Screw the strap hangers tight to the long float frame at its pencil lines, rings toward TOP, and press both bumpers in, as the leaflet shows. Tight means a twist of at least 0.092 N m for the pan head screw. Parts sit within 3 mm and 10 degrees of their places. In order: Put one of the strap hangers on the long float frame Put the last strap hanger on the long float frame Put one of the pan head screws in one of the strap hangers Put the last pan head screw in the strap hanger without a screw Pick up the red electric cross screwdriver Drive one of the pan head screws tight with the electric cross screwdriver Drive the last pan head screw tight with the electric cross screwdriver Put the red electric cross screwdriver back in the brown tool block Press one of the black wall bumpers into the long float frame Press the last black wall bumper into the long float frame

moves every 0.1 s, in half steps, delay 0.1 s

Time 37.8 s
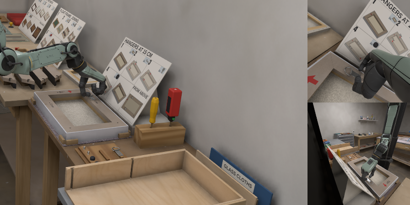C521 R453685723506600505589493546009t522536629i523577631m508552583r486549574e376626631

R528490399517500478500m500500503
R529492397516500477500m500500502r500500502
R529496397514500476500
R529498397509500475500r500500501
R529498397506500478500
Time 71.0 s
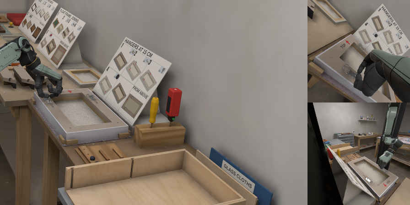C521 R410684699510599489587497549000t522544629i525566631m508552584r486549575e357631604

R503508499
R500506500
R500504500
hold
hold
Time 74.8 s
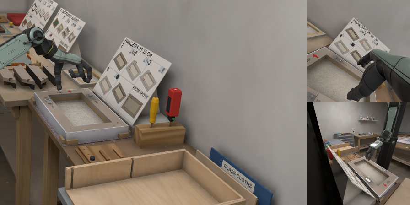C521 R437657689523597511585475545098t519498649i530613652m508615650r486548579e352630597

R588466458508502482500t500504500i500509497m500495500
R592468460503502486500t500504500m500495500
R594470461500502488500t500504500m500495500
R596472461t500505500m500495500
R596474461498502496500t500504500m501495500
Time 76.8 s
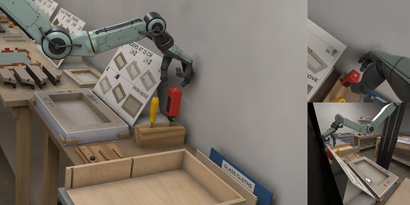C521 R536636661501600501589499545066t520521649i530621650m508591649r486548579e430599622

R502502504i500494500r500500501
Ri501491499
Ri501491500
Ri500490500
Ri500490500
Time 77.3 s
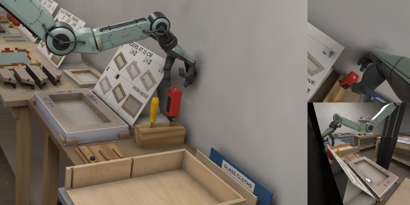C521 R538636661500600500589500545060t519521649i531608650m508592650r486548580e431597623

Ri500489500
Ri500490500
Rt501511499i499496500m500494499r500500499
Rt500499500i500499500m500500501r501500500
Rt500497500i500498500m500501501r501500500
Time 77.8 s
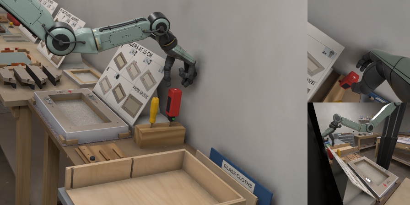C521 R538636661500600500589500545050t519523649i531594650m508591649r486548580e431597623

Rr500500501
Rr499500500
Ri500499500
hold
hold
R499518502500502500500
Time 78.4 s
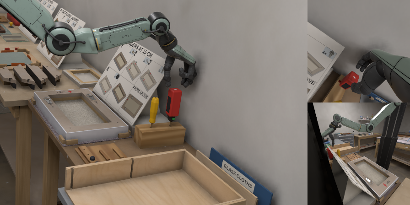C521 R538636661500600500589500545052t519521649i531592650m508591650r486548580e431597623

R497538501500504500500
R497560501500504500500
R500572500
R500574500
R500564500
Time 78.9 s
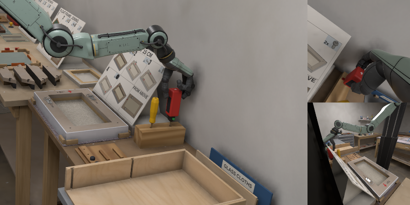C521 R538650661499600500590500543052t519520649i531592650m508591650r486548580e430599623

R498548499
R498534499
R500518500
hold
hold
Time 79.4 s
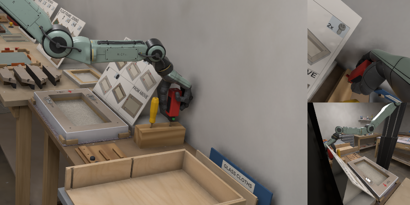C521 R538660661500600500590500543052t519520649i531592650m508591650r486548580e429600623

Rt500502500i500498500m500497500
Rt500505500i500495500m500494500
Ri500495500
Rt500504500i500495500m500494500
Rt500504500i500495500m500494500
Ri500495500m500494500
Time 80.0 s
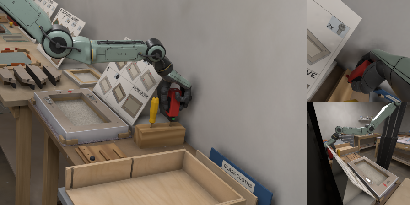C521 R538660661500600500590500543041t519525649i531585650m508584650r486548580e429600623

Rt500499500i500495500m500500499
Rt501508499i500496499m500495498
R498498499t502525494i499490497m499487495r500500497
R498484499t504540487i498483495m499481493r500500496
R500464500t505543485i498480494m499479492
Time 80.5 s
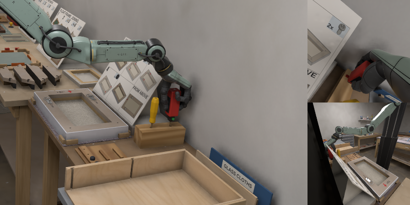C521 R537660661500600500590500543037t519526649i531582650m508582650r486548578e429600623

R500442500t504543484i498479493m499478491r500500497
R500432500r500500497
R500426500r500500497
R500428500r500501497
R500444500r500501497
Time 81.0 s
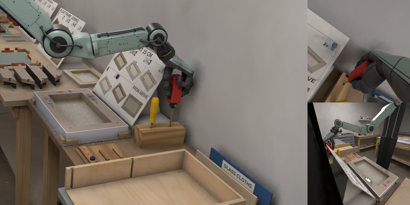C521 R538644661500600500590500543035t519528648i531582650m509582650r486548573e429599623

R499462502
R499480502r500501497
hold
R500496500
Rt505542484r500502499
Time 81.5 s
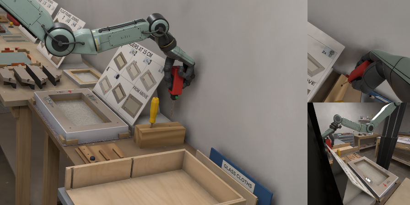C521 R538637661500600500590500543035t519528648i531582650m509582650r486550569e431598623

hold
hold
R490482497500500496500
R481464494503500490500
R467448493505500487500
R458436492504500484500
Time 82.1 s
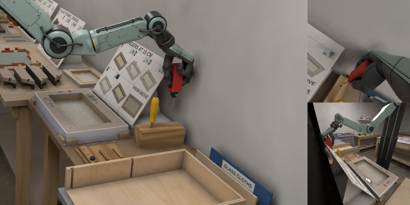C521 R536634661504600501590496543035t519528648i532582650m509582650r486552568e428601623

R450426495504500481500
R443422499505500480500
R437422510507500479500
R432426519509500480500
R427432527508500482500
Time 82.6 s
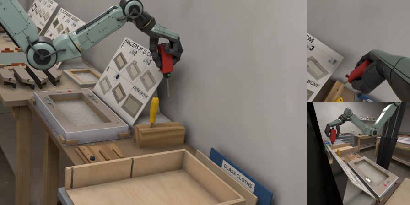C521 R523614660523597507588476541035t519528648i532582650m509582650r486552568e415612620

R424440537510500483500
R422452548512500484500
R423462555512500486500
R423474562511498493500
R426486568507498500500
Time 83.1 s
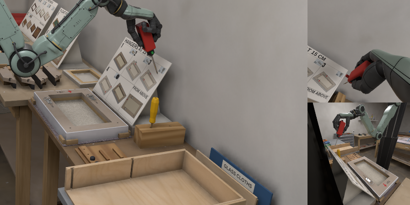C521 R502599671539590517582457537035t519528648i532582650m509582650r486552568e400620622

R429498572506498506500
R431506576506498506500
R434516575506498506500
R438524573504498509500
R442530573501498514500
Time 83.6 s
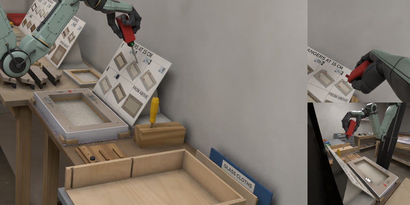C521 R482599690536590524583457536035t519527648i532582650m509582650r486552568e390623627

R447538573495498520500
R450548571490500522500
R452554567488500521500
R454560564488500521500
R457564559486500520500t506542484i496479493
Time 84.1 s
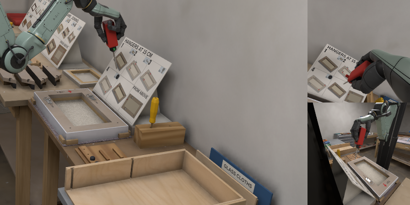C521 R466612709520596518589474538035t519528648i532582650m509582650r486552568e386622636

R460570553486498517500
R466574547486500517500
R472568537487500515500
R479558525489500512500
R485544514493500508500
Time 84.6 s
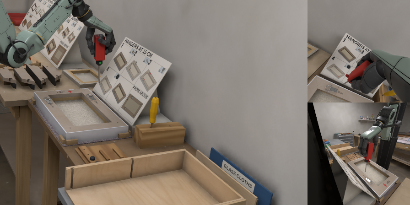C521 R455632722504600504592495540035t521527649i530582650m508581650r486552568e384620643

R491528508495500504500
R495514504
R499504502499500502500
hold
hold
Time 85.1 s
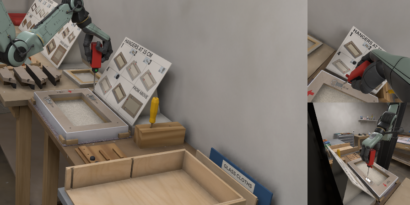C521 R453640725500600499592501540035t521527649i530582650m508581650r486552568e384619645

Rt503542484m499479492
hold
hold
R497508501
R497518501
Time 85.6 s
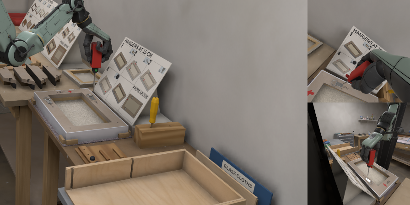C521 R453640725500600499592501540035t520528649i530582650m508582650r486552568e384619644

R498520499
R500516500501500498500
R500510500
R500506500
R500506500
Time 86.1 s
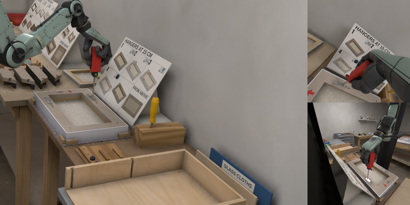C521 R453645725500600499592500540035t520528649i530582650m508582650r486552568e383620643

R499504497
R499500497
R500498500
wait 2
R500502500
R500506500t502542484
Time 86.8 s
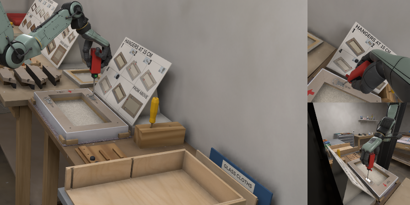C521 R453646725500600499592500540035t520528649i530582650m508582650r486552568e382621642

R498506499
R498508499
hold
hold
hold
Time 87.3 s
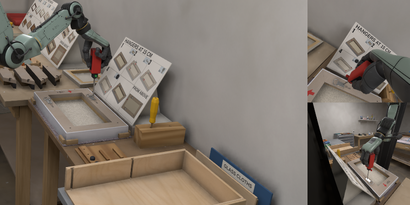C521 R453646725501600499592500540035t518528648i530582650m508582650r486552568e382621642

R501510498
hold
Ri499479494
R498510499
hold
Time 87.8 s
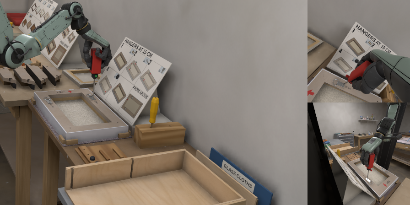C521 R453647725501600499592500540035t518528648i530582650m509582650r486552568e382621642

hold
hold
R499510497t506542484i497480494
hold
R498510499
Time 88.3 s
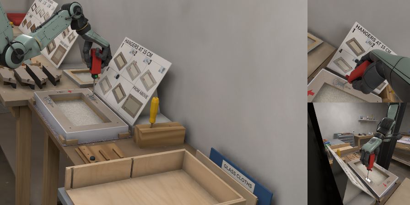C521 R453647725501600500592499540035t518528648i531581650m509582650r486552568e382621642

R498510499
hold
hold
R499510497
hold
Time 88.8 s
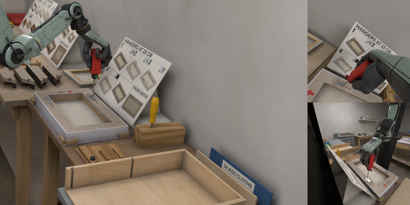C521 R453647725501600500592499540035t518528648i531581650m509582650r486552568e382621642

R498510499
hold
R498512499t507542484m498478491
hold
hold
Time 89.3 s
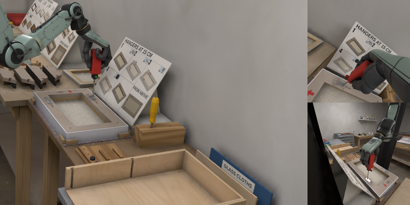C521 R453647725501600500592499540035t518528648i531582650m509582650r486552568e382621642

hold
hold
R499512497
hold
hold
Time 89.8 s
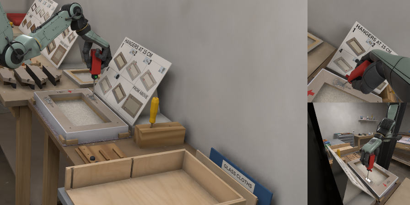C521 R453647725501600500592499540035t519528648i531582650m508582650r486552568e382621642

hold
R498512499
hold
hold
hold
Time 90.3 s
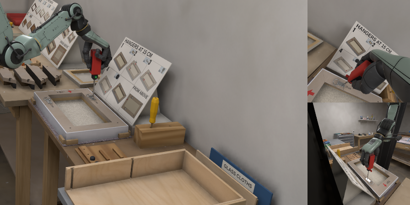C521 R453648725501600500592499540035t519528648i531582650m508582650r486552568e382621642

R499512497
hold
hold
R498512499
hold
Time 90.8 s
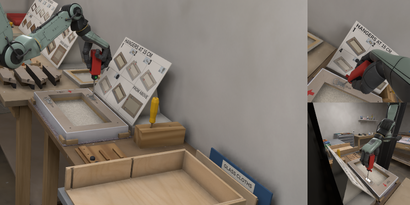C521 R453648725501600500592499540035t519528648i531582650m508582650r486552568e382621642

hold
hold
R499512497
hold
hold
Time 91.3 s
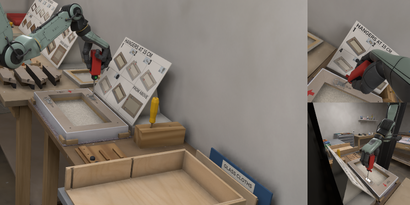C521 R453648725501600500592499540035t519528648i531582650m508582650r486552568e382621642

R498512499
hold
hold
hold
hold
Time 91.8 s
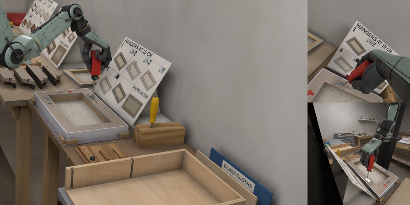C521 R453648725501600500592499540035t519528648i531582650m508582650r486552568e382621642

hold
hold
hold
hold
hold
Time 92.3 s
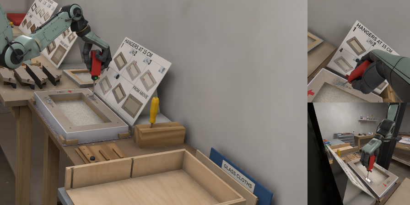C521 R453649725501600500592499540035t519528648i531582650m508582650r486552568e382621642

hold
hold
hold
hold
hold
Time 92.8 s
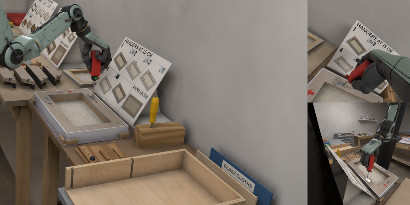C521 R453649725501600499592500540035t520528648i531582650m508582650r486552568e382621642

hold
hold
R499508497
hold
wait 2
R498510499
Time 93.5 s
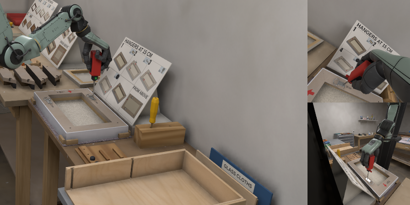C521 R453649725501600500592499540035t519528648i531582650m508582650r486552568e382621642

R499512497
hold
hold
Rt513542485m498476491
hold
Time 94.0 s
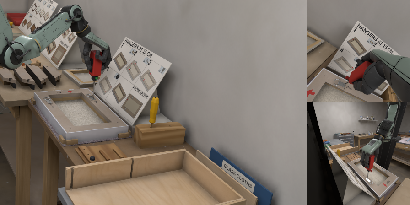C521 R453649726500600500591499542035t512527648i531579650m509583650r486553568e382621641

Rt515543485
hold
R500510496497502501500t516543485
R500506496497494501500
R499500495497484501500t517543484
R500498496497478501500
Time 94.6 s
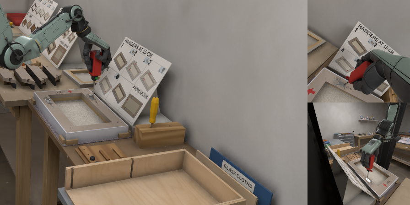C521 R453649725500600500589500545035t514527648i532580650m509583650r486552568e382621641

R499496497498474499500i496480493
R497494498500472500500
R498494499500474500500
R500494500500474500500t508544484m499480492
R498492499500478500500
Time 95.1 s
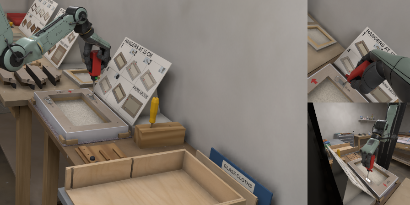C521 R453649725501600499575500567035t524526649i529582650m508580650r486552568e383622638

R498490499500488500500t503544484
R498488499t501543484i499477493
R500492500501500503500
R500496500t499543484m499482492
R500498500500500500500
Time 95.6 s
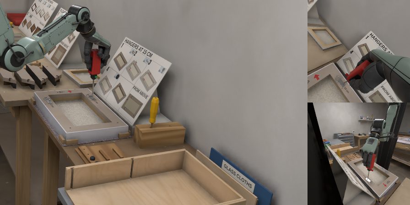C521 R452647725500600499567500574035t526527649i530583650m508579650r486552568e385622638

hold
R497496498t499543484
R486490492503502499500
R474484485505504496500
R458482476508506493500
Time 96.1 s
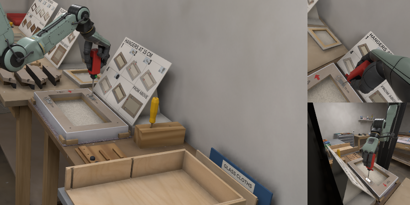C521 R451646724501600501567499574035t523527649i530582650m508581650r486552568e382623635

R444480468511508493500
R431482460511510493500t500542485
R423482458510512494500
R419486456505512499500
R419488456501512503500
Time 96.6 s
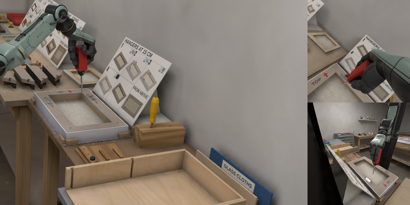C521 R436642715508599510573487567035t520527649i530582650m508581650r486552568e370629623

R422492460493510508500
R427494463487510511500
R437496469487510511500
R448498475488508509500
R463502481492506507500
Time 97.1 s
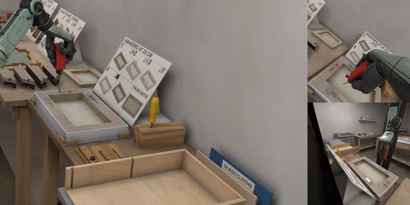C521 R415640704504600504580494560035t519527649i531581650m508581650r486552568e362630613

R475502488493504505500
R487500495
R496498500
R498498499
hold
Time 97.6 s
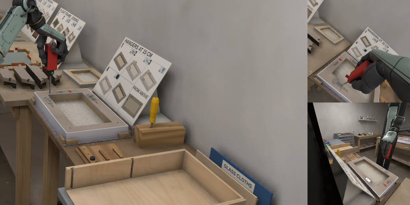C521 R409640700501600499582500557035t519527649i531581650m508581650r486552568e361630613

hold
hold
hold
R502510501
R501520503501500498500
R500520500
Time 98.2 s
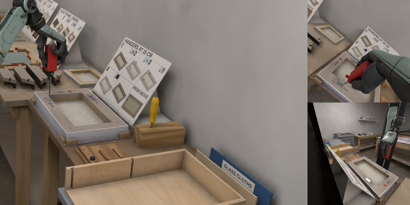C521 R409643700501600499582500557035t519527649i531581650m508581650r486552568e360631611

R498516499
R500510500
R500508500
R500506500
R500504500
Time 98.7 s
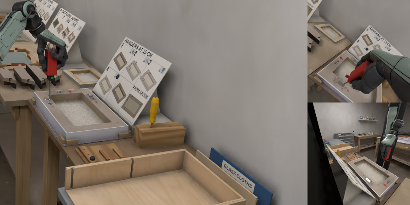C521 R409646700501600499582499557035t519527649i531581650m508581650r486552568e359631609

hold
hold
R500506500
R500510500
hold
R501512498
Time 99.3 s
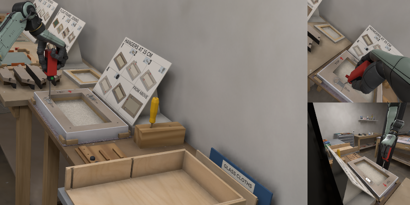C521 R409646701501600500582499557035t519527649i531581650m508581650r486552568e359631609

hold
hold
R498512499
hold
hold
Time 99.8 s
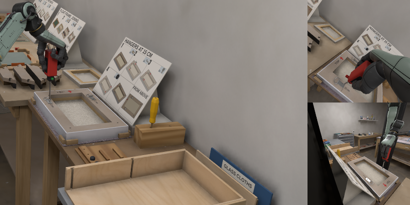C521 R409647700501600500582499557035t518527648i531581650m508582650r486552568e359631609

hold
hold
R500510500
hold
R501510498
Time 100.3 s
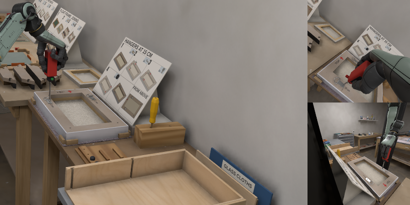C521 R409647701501600500582499557035t518527648i531581650m508582650r486552568e359631609

R501510498
hold
R500510500
hold
R498510499
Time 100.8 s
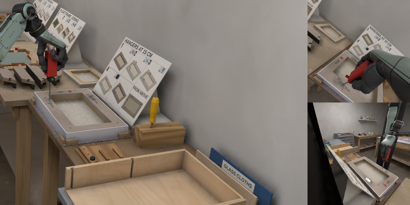C521 R409647700501600500582499557035t518527648i531581650m508582650r486552568e359631609

hold
hold
R501510498
hold
hold
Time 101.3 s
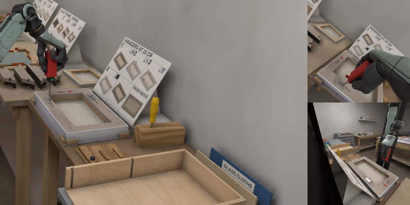C521 R409648700501600500582499557035t518527648i531581650m508582650r486552568e359631608

R500510500
hold
hold
hold
Rt505543484
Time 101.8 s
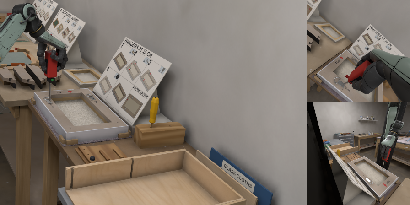C521 R409648700501600500582499557035t518527649i531581650m508582650r486552568e359631608

R498510499
hold
hold
R501510498
hold
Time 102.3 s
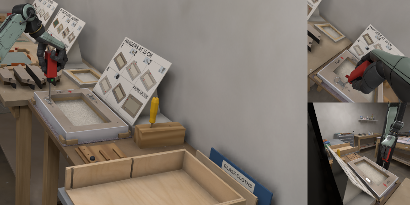C521 R409648700501600500582499557035t518527648i531581650m508582650r486552568e359631608

hold
hold
hold
R500510500
hold
